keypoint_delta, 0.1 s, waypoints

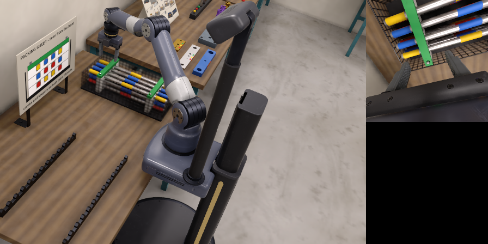R -141 1129 1748, -1 100 0, 93 1 -36, 72. Base. Camera 2137, 14 64 76, 98 -21 0

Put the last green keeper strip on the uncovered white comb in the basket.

R544460443466500514535501485 B500501500
